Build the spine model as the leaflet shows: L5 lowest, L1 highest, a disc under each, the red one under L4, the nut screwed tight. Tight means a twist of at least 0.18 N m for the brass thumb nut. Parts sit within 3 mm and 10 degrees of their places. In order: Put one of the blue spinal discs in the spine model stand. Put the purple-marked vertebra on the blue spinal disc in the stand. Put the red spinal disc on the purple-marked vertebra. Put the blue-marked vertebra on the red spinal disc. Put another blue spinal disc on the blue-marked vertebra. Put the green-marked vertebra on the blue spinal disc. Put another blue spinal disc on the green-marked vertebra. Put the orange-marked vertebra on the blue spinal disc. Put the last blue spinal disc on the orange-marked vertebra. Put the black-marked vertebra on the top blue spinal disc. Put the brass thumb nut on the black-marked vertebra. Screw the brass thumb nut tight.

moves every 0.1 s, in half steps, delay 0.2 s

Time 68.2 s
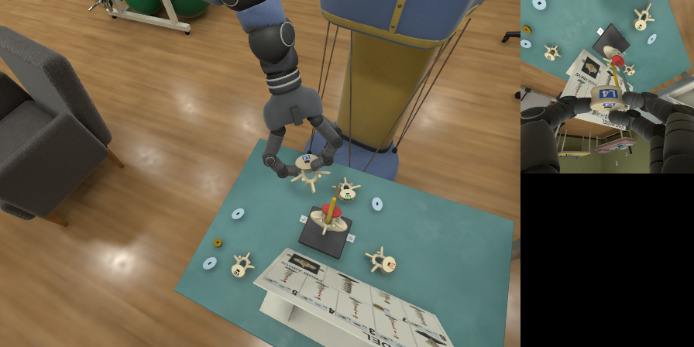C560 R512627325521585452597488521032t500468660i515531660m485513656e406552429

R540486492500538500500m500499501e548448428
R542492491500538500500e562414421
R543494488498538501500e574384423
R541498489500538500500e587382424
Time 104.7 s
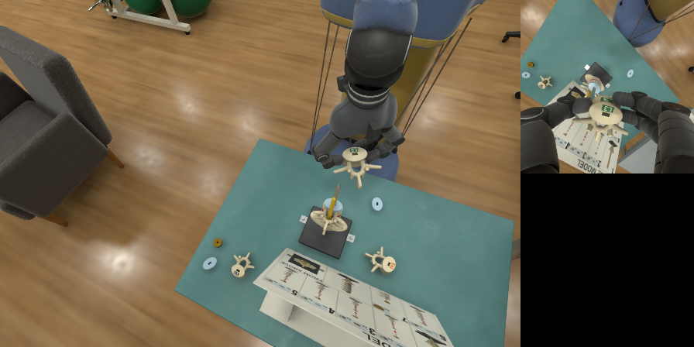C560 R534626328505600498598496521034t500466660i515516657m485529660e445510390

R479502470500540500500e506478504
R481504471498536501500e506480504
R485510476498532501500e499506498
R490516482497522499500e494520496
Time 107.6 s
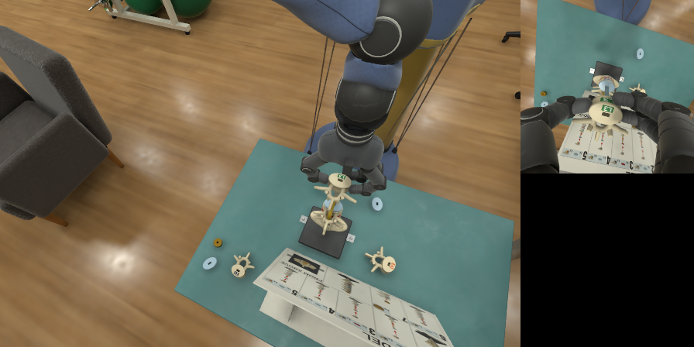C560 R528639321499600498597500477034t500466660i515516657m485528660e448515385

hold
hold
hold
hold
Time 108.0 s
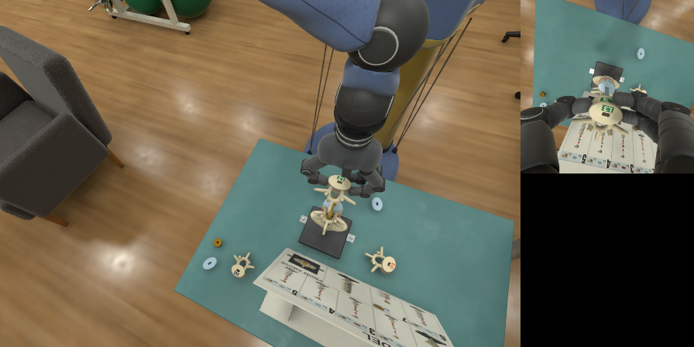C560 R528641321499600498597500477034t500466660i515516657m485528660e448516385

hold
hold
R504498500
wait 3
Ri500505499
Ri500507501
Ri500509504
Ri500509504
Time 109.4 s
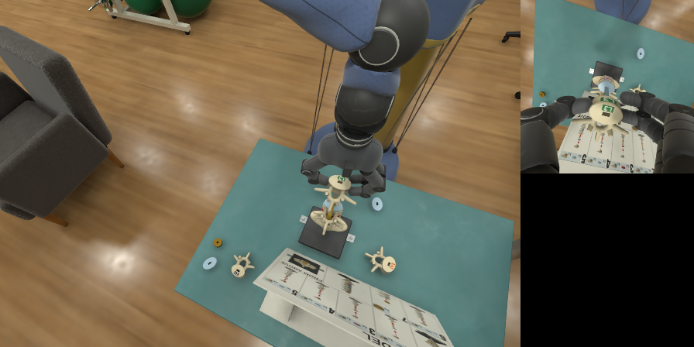C560 R529641321499600498597500477041t500466660i515529660m485528660e448516384

hold
hold
R503504501
R503512501498500501500
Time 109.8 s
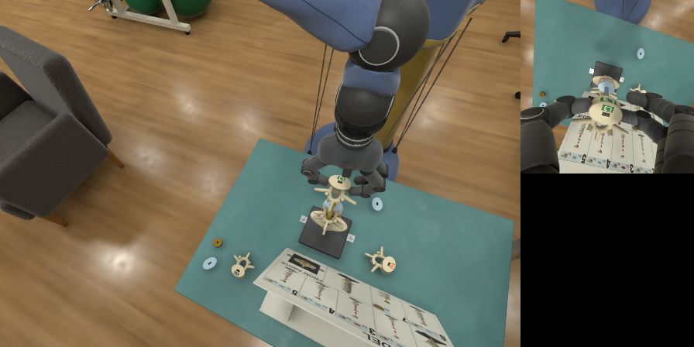C560 R529641321499600498597500477045t500466660i515539663m485528660e448516384

R503516501493500503500e501508497
R503518503489500505500e502502499
R505520502485502506500e501506497
R503522503482502510500
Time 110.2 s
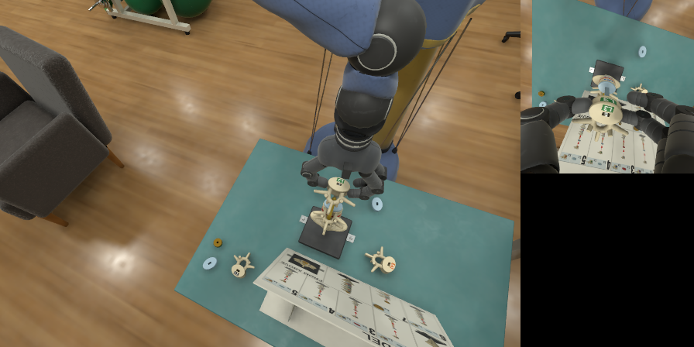C560 R528644321498600495597501477046t500466660i515539663m485528660e448517384

R503522503479502511500
R505524502477502512500
R505524502477502512500
R505524502477502512500
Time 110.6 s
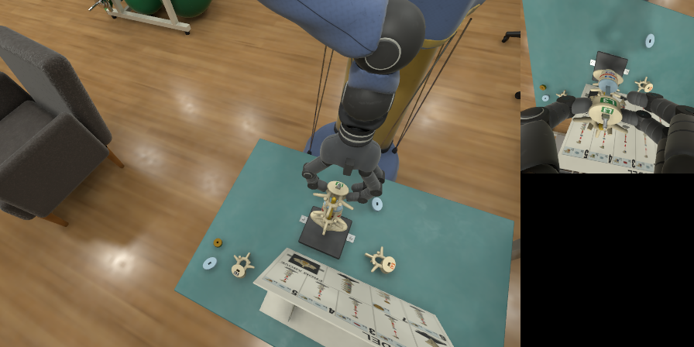C560 R528649320492598482597504475046t500466660i515539663m485528660e450518383

R503526503477502512500
R503526503477502512500
R503528503475502513500
R505530502477502512500e540516470
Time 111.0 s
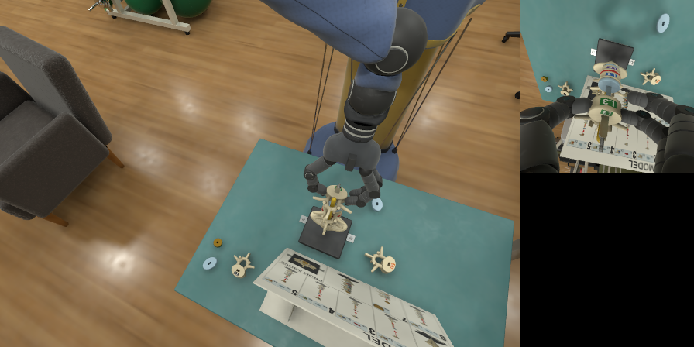C560 R528654320483593466596507472046t500466660i515539663m485528660e453520380

R505534502484502509500e532524473
R504536505492500506500e516534480
R504530505e504528490
R503520503
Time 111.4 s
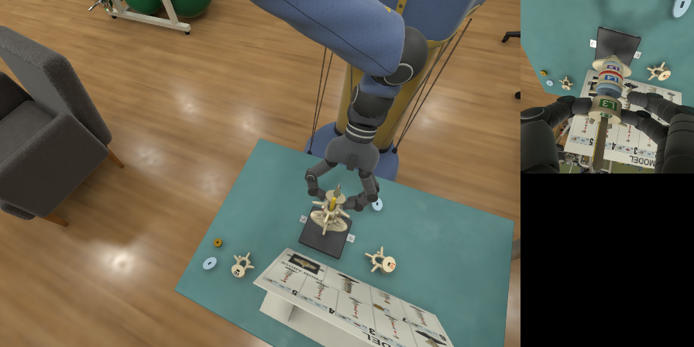C560 R528661320477586455595510470045t500466660i515539663m485528660e460524374

R503508503
hold
hold
Rt500505498i500507501m500492497
Rt500502499i500502500m500497499
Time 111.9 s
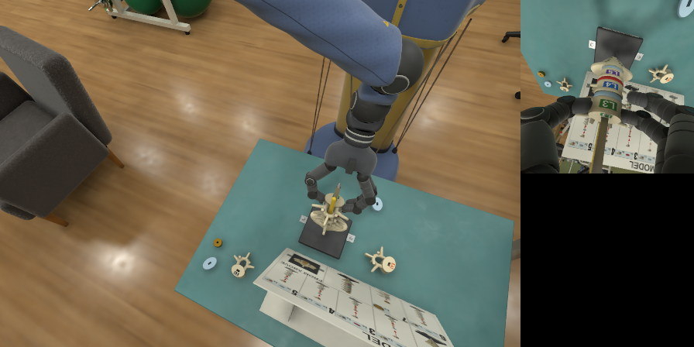C560 R528665320476586454595510470045t500466660i515539663m485528660e461527372

Rt500499500i500500501m500501500
Rt500498500i500499503m500502500
Rt500497501i500502506m500503500
R505498502t500497501i500504507m500504500
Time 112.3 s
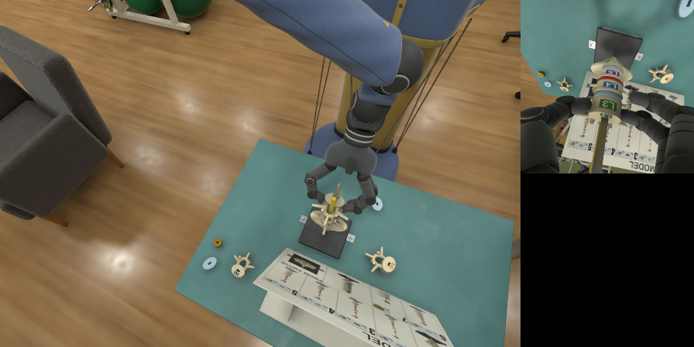C560 R528665320476586454595510470049t500465660i515542664m485530660e461527372

R508490508t500496504i500500503m500508506
R511480515t500498503i500495497m500506505
R514470522i500493494
R518466532
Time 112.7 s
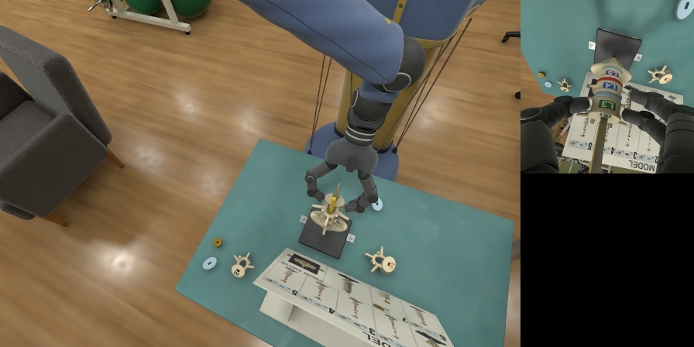C560 R529664321477586454595510470057t500461663i515544670m485536663e462527372

R528468551i500498498e522468495
R538474564502496499500e540454492
R548486558506484499500e524468496
R550500542510474498500
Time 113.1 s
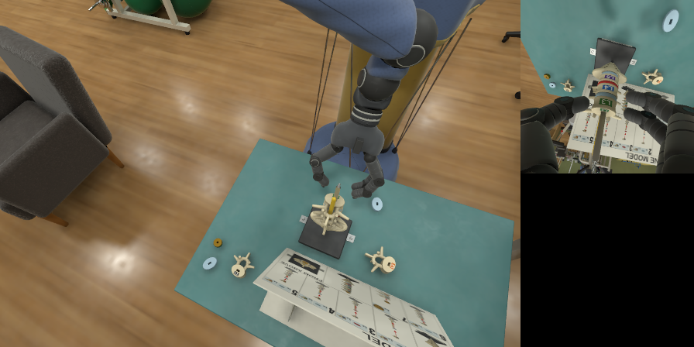C560 R533658330477586454595510471055t500461664i515538665m485538665e465521372

R547508524511468495500
R541512509513464495500
R539516501514464496500
R540516498512464497500
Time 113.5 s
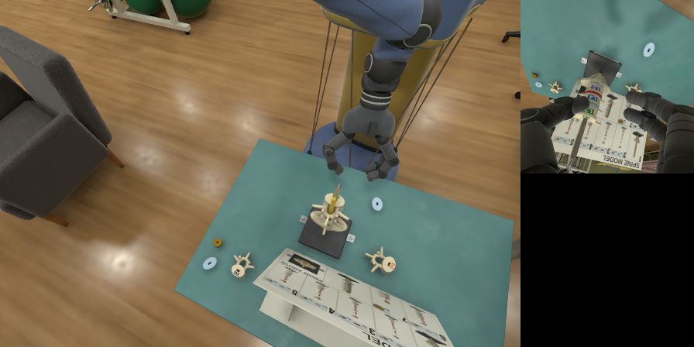C560 R543658338487589456599509491055t500461664i515538665m485538665e466518372

R540516496512464497500e472524512
R538516497513464499500e475522508
R536518498513464499500e481524506
R535520496513464499500e486528502
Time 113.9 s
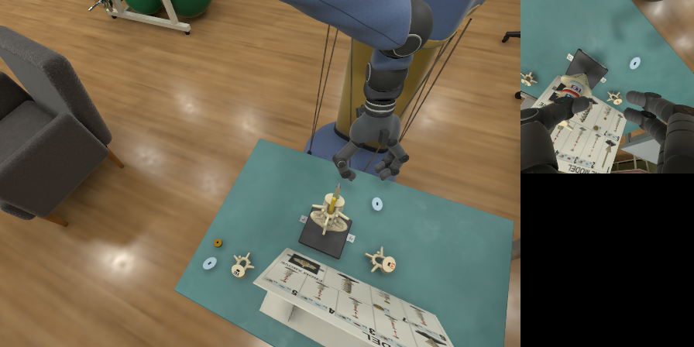C560 R551662337499593463598508518055t500461664i515538665m485538665e460524374

R533522497513464501500
R532522497512464502500
R530526498512466502500
R527528497512466503500
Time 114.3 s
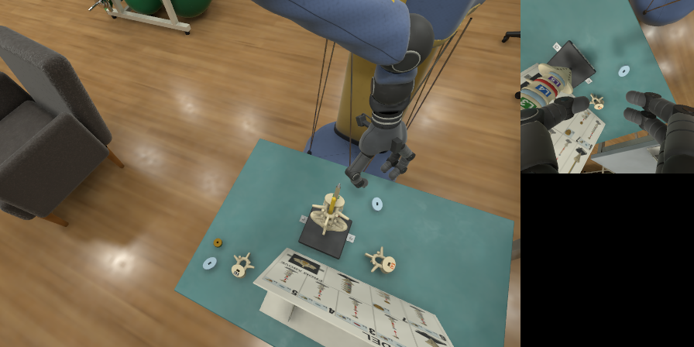C560 R558667337507596472590506544055t500461664i515538665m485538665e460528373

R525530498510464504500
R524530496510464504500e525514483
R521532498511466506500e533512480
R519536498510466509500e540514477
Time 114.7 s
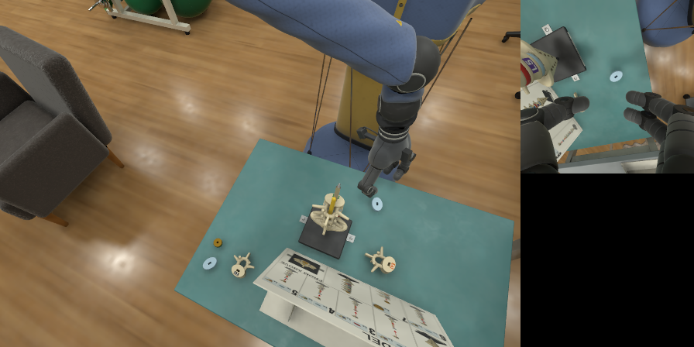C560 R563673337510598483575504566055t500461664i515538665m485538665e463533370

R519538498509466507500e544516477
R519540498508466508500e548514475
R517546499508466509500e547526473
R517552499508466509500e544550475
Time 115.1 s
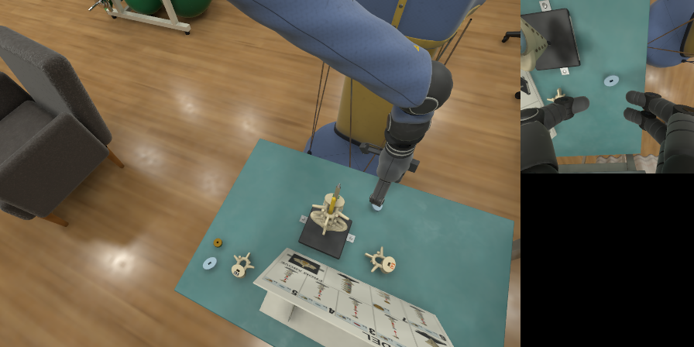C560 R567682336508599493555502583055t500461664i515538665m485538665e472535365

R514562498507468510500e524586481
R513568501504474509500e506610489
R507554501502486506500
R503536503501494502500
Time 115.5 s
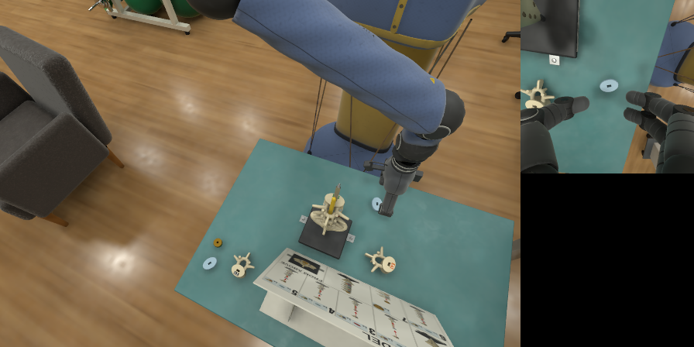C560 R570694336502600500533500594055t500461664i515538665m485538665e480545360

R503514501e493534503
Re485530506
hold
hold
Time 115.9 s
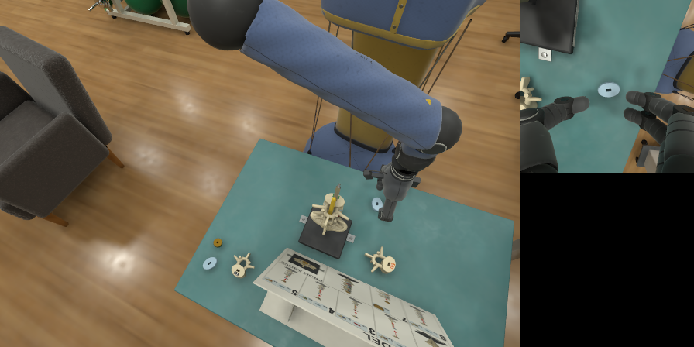C560 R571701336501600501528499596055t500461664i515538665m485538665e481558359

hold
hold
R503508501t500503496i500498498m500498498
R503518503t500504499i500497499m500497499
R503532503498498501500t500501500i500497496m500497496
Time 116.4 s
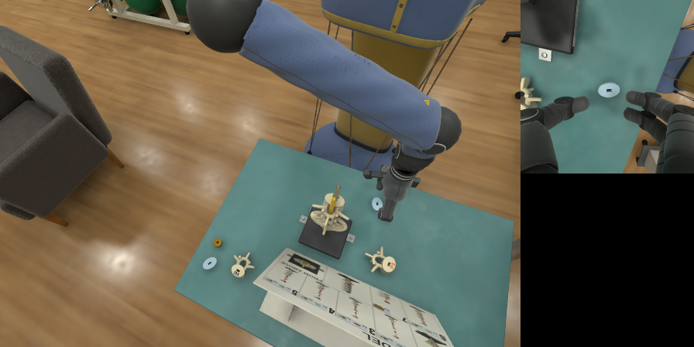C560 R571701336501600500529499596055t500461664i515538665m485538665e480559360

R503540503t500502499i500499500m500499500e502552504
R503540503t500504499i500496499m500496499e493570509
R502538504t500500498i500500498m500500498e493562509
R501528502t500500501i500499499m500499499
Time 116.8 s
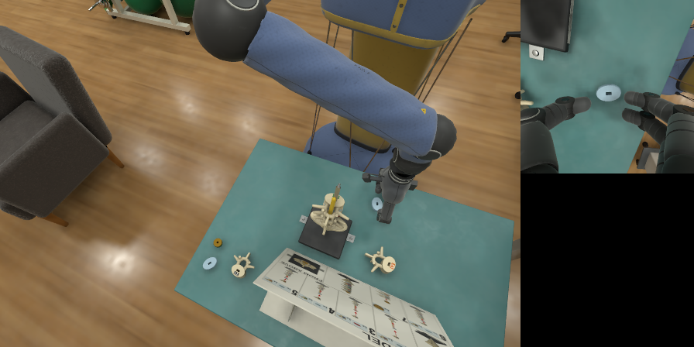C560 R571707336500600500528500596049t500463662i515535662m485535662e481566360

R500516500t500503499i500497498m500497498
Rt500499498i500501499m500501499
R501504502t500498499
R501502502t500497499
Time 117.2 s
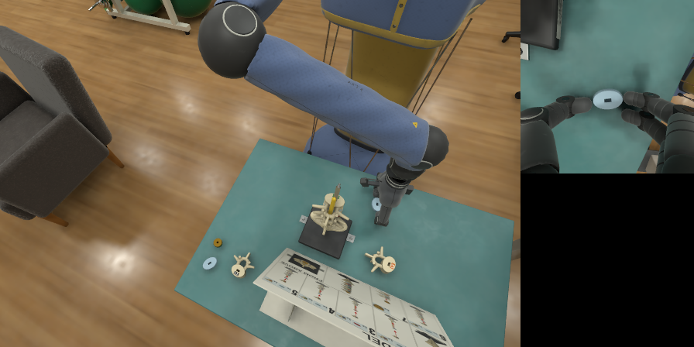C560 R571714336500600500528500596045t500466660i515533661m485533661e480574361

R501500502501500502500i500502501m500503501
Rt500498500i500502501
Ri500502501m500503501
Rt500504500i500497501m500497501
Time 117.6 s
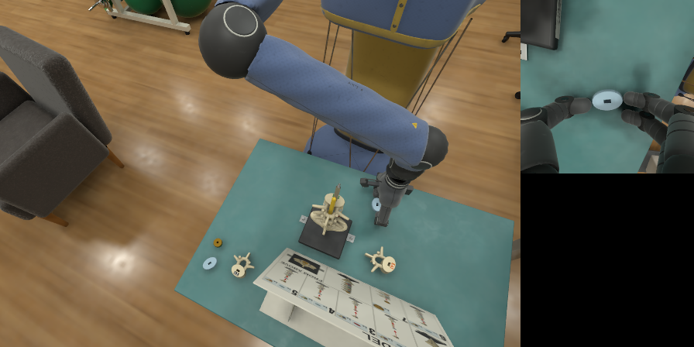C560 R571714336500600500528500596047t500464658i515533659m485533659e480574361

Rt500511500i500496500m500496500
R501500502500498500500i500495500
Rt500501500i500500501m500495500
R500500500500500500500t500498500m500496500
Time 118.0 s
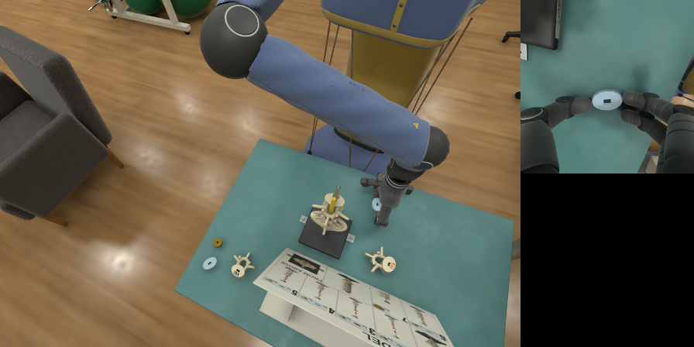C560 R571714337500600500528500596042t500467658i515532660m485532660e480574361

Ri500499500m500496501
Rt500502499m500501500
Rt500504498i500497499m500499499
Rt500507498i500495499m500498499
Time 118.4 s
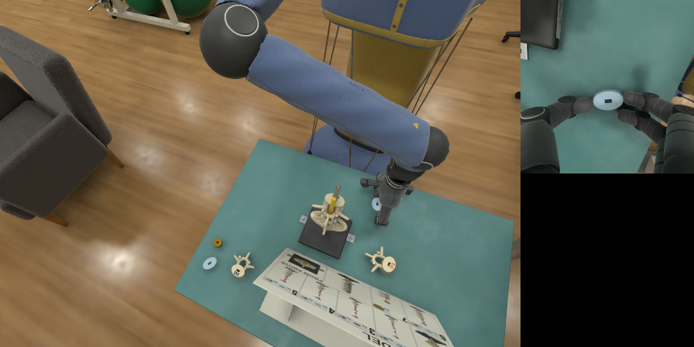C560 R571714336500600500527500596040t500468659i515533660m485527660e480574361

R501492502
R503480501i500494499m500497499
R503460501i500492498
R503444501t500505498
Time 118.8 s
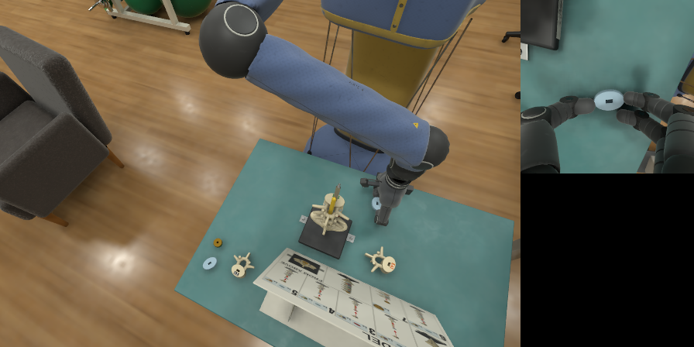C560 R571713337500600500527500596036t500471658i515533660m485525659e480574361

R500448500m500499500
R501460502m500499500
R503478501
hold
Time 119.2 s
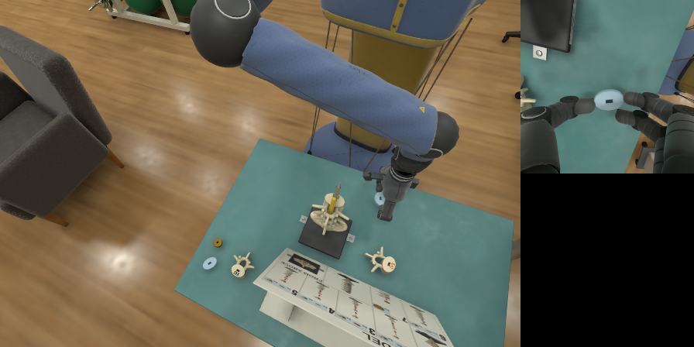C560 R571703337500600500527500596035t500471658i515533660m485523658e478568361

hold
hold
R500484500500502500500
R500468500500504500500
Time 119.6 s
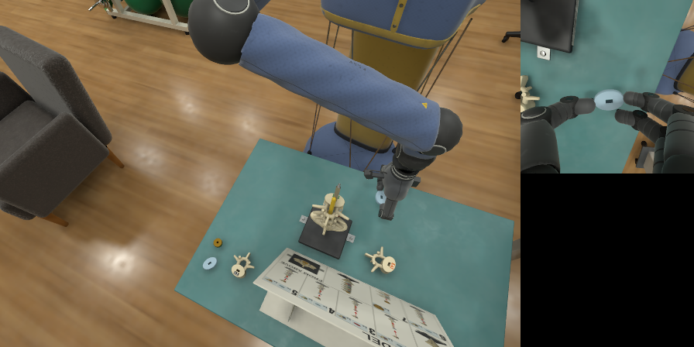C560 R571702337500600500527500596035t500471658i515533660m485523658e478566361

R495442498500514500500
R490424496500524500500e479454507
R483418492500532500500
R483420492502536499500
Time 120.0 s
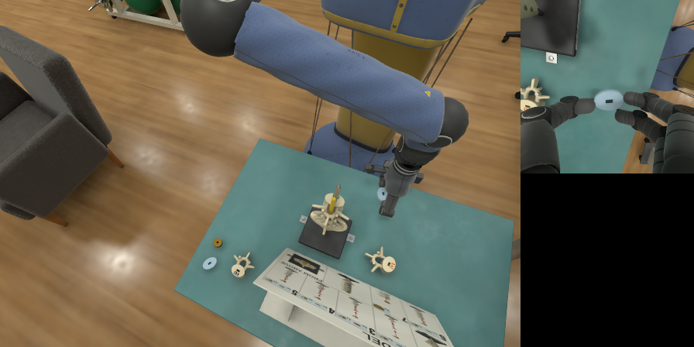C560 R570693336500600500534500594035t500471658i515533660m485523658e476562362

R481424491502540499500
R481430491503540501500e475458513
R483430490501538502500e487430510
R485430491500538500500e488424512
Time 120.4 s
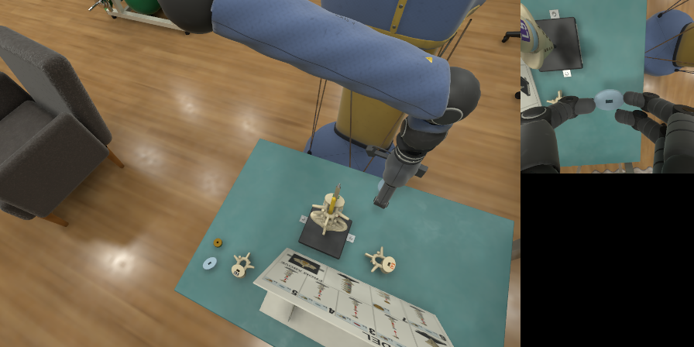C560 R566676334501600500559499581035t500471658i515533660m485523658e470553364

R483430492502540499500e481442517
R481430491502540499500i500491497e480440519
R481430491502538499500e489426520
R480430489500538500500e485436521
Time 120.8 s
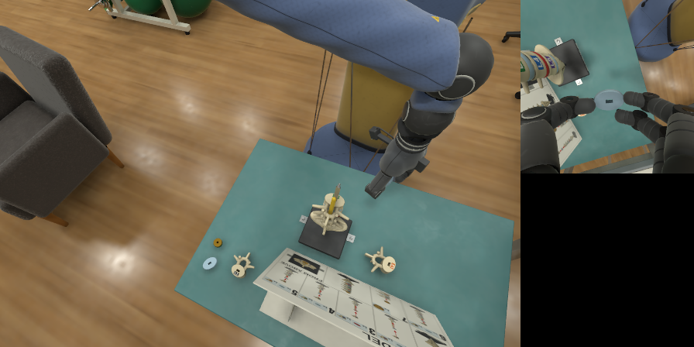C560 R562662332501600500580499560035t500471658i515533660m485523658e467538367

R481434491502538499500e479460522
R478436490502538499500e475466524
R475438487500540500500e485442526
R473442488500540500500e488438527
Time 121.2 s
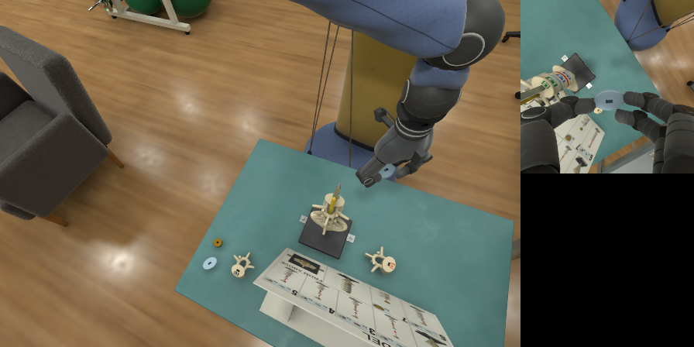C560 R557647330502600500593498535035t500471658i515533660m485523658e463525372

R472444486500538500500e480458526
R471448484502538499500e473478524
R464454483502538499500e472484525
R460460482500538500500
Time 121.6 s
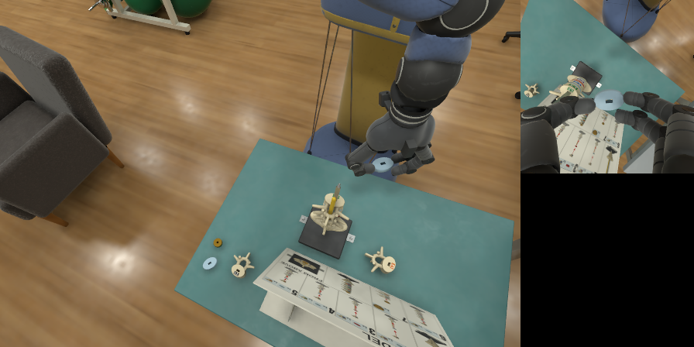C560 R551635327503600499600497507035t500471658i515533660m485523658e460514377

R456468479500540500500e473486524
R453474476500540500500e483464527
R445484473500538500500e481470528
R441492473498538501500e472494525
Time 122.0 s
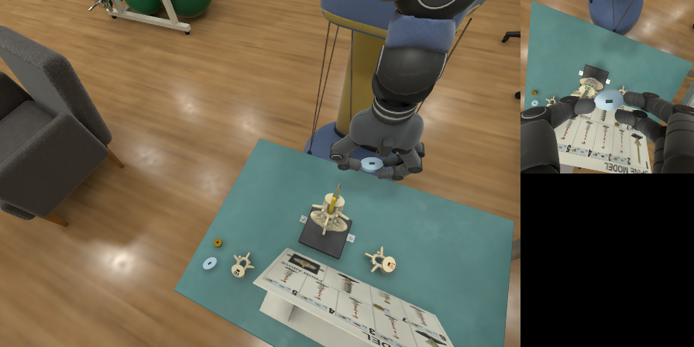C560 R541628323503600499597496477035t500471658i515533660m485523658e454510383

R442502475500536500500e468516518
R446510475500532500500e471522512
R465518484498522501500e481522506
R483520492498512501500
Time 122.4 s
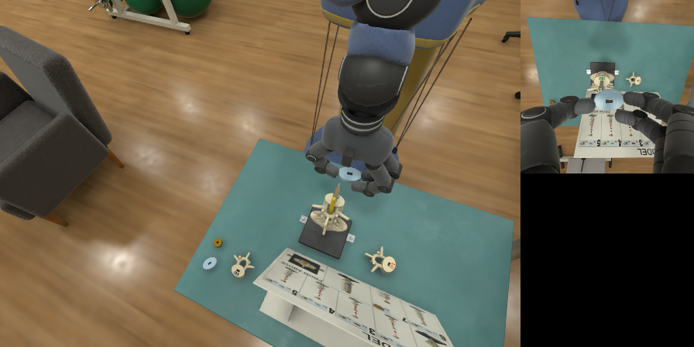C560 R528627317503600497587496452035t500471658i515533660m485523658e449507388

R499512498
hold
R503498501
hold
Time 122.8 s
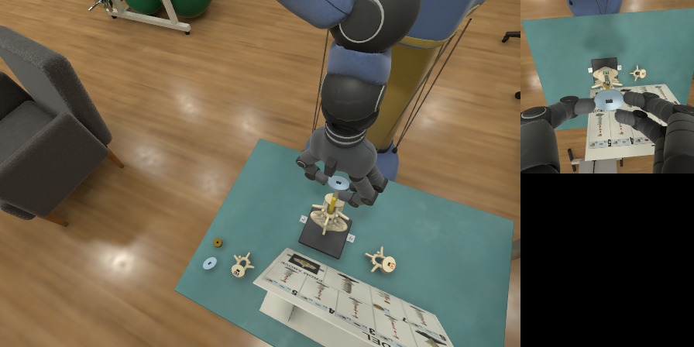C560 R524631315503600497583496445035t500471658i515533660m485523658e446511389

hold
R504498500
hold
R506498499
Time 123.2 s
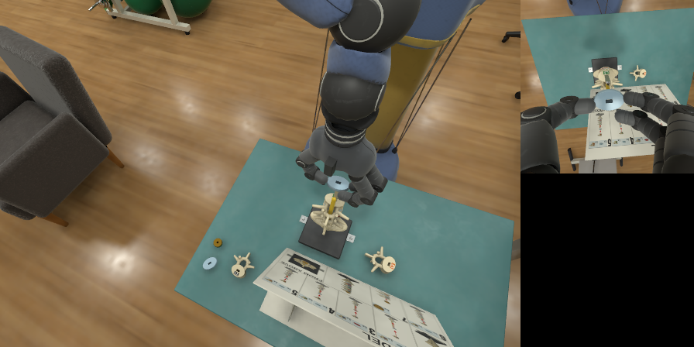C560 R524631315503600496583496445035t500471658i515533660m485523658e446511389

hold
hold
hold
R506506508
R508514514
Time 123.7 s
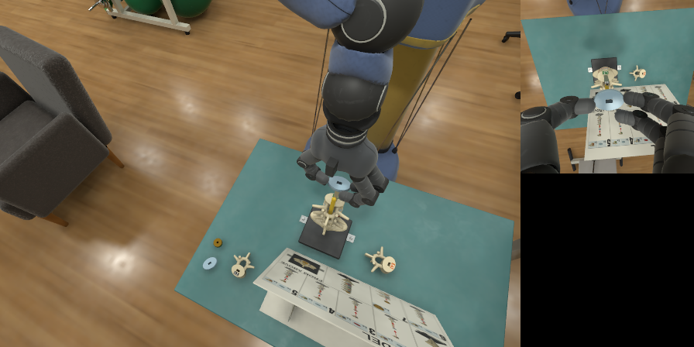C560 R525631315503600496583496445035t500471658i515533660m485523658e446511389

R510518518502500499500
R509518516
R509518511
R506516504
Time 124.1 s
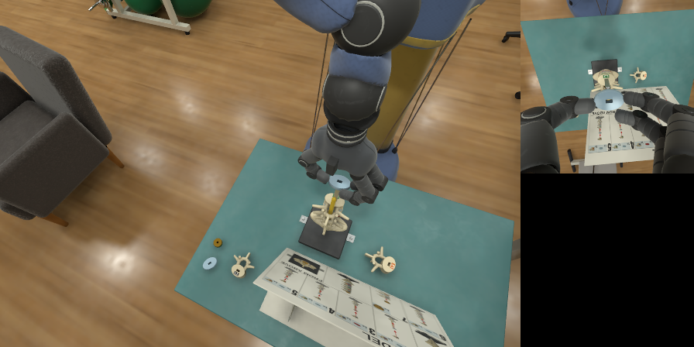C560 R526633317503600497583496445035t500471658i515533660m485523658e446513388

R503512501
R503508501
R503504501
hold
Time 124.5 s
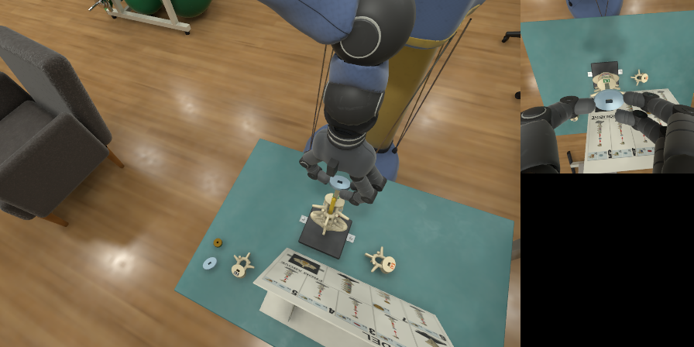C560 R526637318503600497583496445035t500471658i515533660m485523658e445515388

R503498501
hold
Rt500505499
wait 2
R501498502
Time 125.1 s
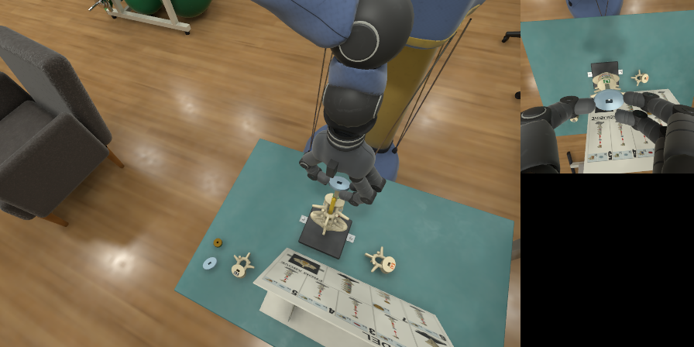C560 R526638318503600497583496445035t500471658i515533660m485523658e445516387

hold
hold
hold
R504502500
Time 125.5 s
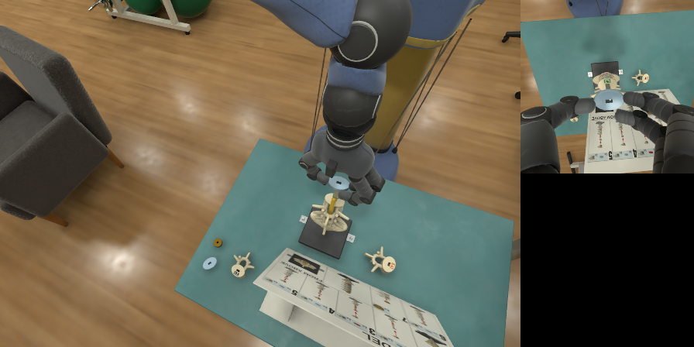C560 R526638318503600497583496445035t500471659i515533660m485523658e445516388

R506506499
R506510499
R504512500501500502500
R503510501e504504494
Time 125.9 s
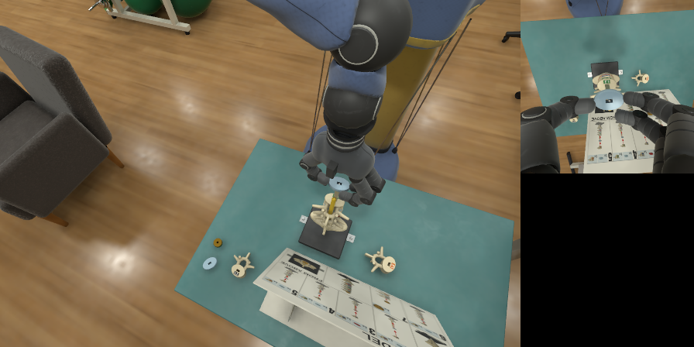C560 R526639318504600497583496445035t500471659i515533660m485523658e445517387

R503506501e501502497
hold
hold
Ri500490497m500499500
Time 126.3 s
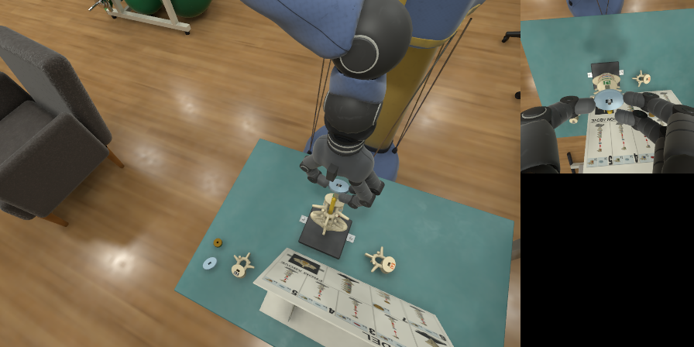C560 R526641318503600498583496445035t500471659i515533660m485523658e446517386

hold
R503500501
R503508501
R503520501
R503538501
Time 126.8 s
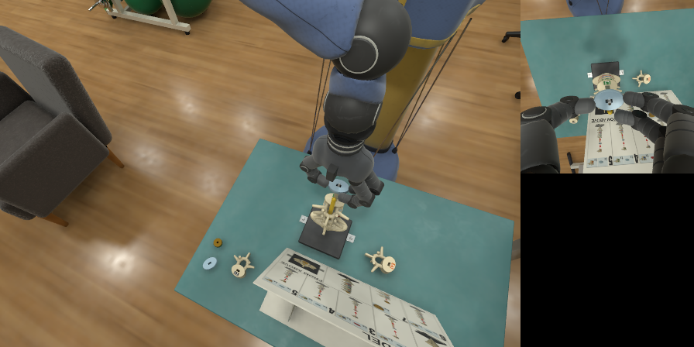C560 R526642318503600498583496445034t500471659i515532660m485522658e446517386

R503552501
R503556501e498536490
R503552501
R503536501
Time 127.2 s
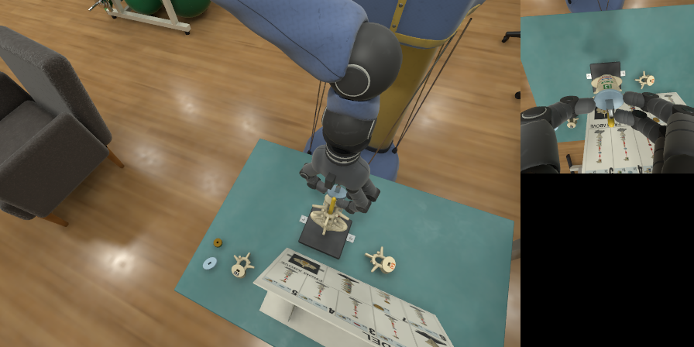C560 R526651318503600498583496445034t500471659i515533660m485522658e446523384

R503522501
hold
hold
R503500501
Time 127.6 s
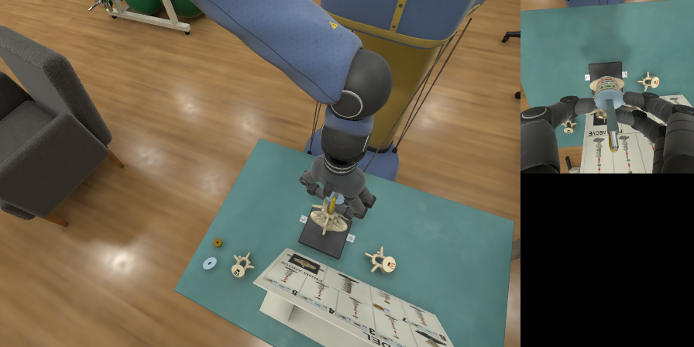C560 R526658318503600498583496445034t500471659i515533660m485522658e446528383

hold
Rt500504499i500493498
R503500501500498500500t500501500i500497499
Rt500499500i500501500m500501500
Rt500497500i500502500m500502500
